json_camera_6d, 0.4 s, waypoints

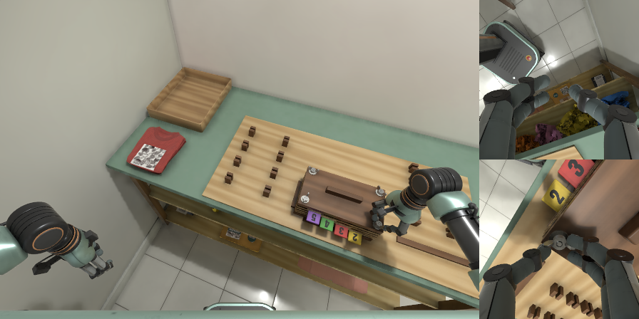R 438 190 722, 0 58 81, -33 -77 55, 19, tips 0 -19 145, 12 18 147, -12 18 147. L -362 259 617, 0 58 81, -61 -64 46, 23, tips 0 21 146, 12 -19 147, -12 -20 147. Base. Head 0 54. Camera 1641, 0 -58 -81
{"right": {"position": [0.438, 0.190, 0.722], "rotation": [-0.946, 0.262, -0.193, -0.325, -0.768, 0.552], "gripper": 0.019, "thumb": [0.000, -0.019, 0.145], "index": [0.012, 0.018, 0.147], "middle": [-0.012, 0.018, 0.147]}, "left": {"position": [-0.362, 0.259, 0.617], "rotation": [-0.791, 0.498, -0.355, -0.612, -0.641, 0.463], "gripper": 0.023, "thumb": [0.000, 0.021, 0.146], "index": [0.012, -0.019, 0.147], "middle": [-0.012, -0.020, 0.147]}, "base": [0.000, 0.000, 0.000], "head": [0.000, 0.949]}

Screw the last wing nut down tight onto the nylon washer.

{"right": {"position": [0.437, 0.192, 0.721], "rotation": [-0.993, 0.096, -0.072, -0.120, -0.807, 0.578], "gripper": 0.019, "thumb": [0.000, -0.018, 0.146], "index": [0.012, 0.018, 0.147], "middle": [-0.012, 0.018, 0.147]}, "left": {"position": [-0.363, 0.259, 0.617], "rotation": [-0.791, 0.498, -0.355, -0.612, -0.641, 0.463], "gripper": 0.023, "thumb": [0.000, 0.021, 0.146], "index": [0.012, -0.019, 0.147], "middle": [-0.012, -0.020, 0.147]}, "base": [0.000, 0.000, 0.000], "head": [0.001, 0.949]}
